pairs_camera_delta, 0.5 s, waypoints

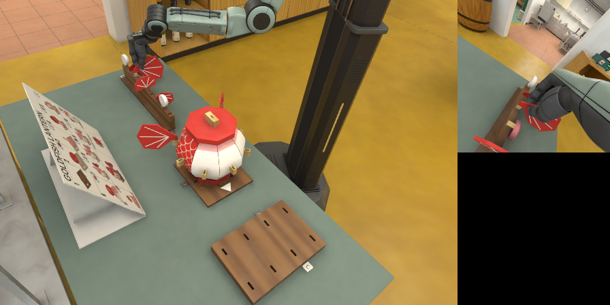R -354 -352 1269, -12 70 70, -60 -61 51, 0, tips 19 48 149, 30 66 150, 7 66 150, -13 49 71. Base. Camera 1584, 6 -68 -73

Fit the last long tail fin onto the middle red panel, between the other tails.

position x=+48 y=-1 z=-82 rotation rx=+1.9 ry=-11.0 rz=-12.1 thumb thumb_x=+2 thumb_y=+15 thumb_z=-5 index index_x=-1 index_y=-8 index_z=-3 middle middle_x=+0 middle_y=-7 middle_z=-3 ring ring_x=+0 ring_y=+1 ring_z=-4 | base forward=+0 left=+0 turn_left=+0.0
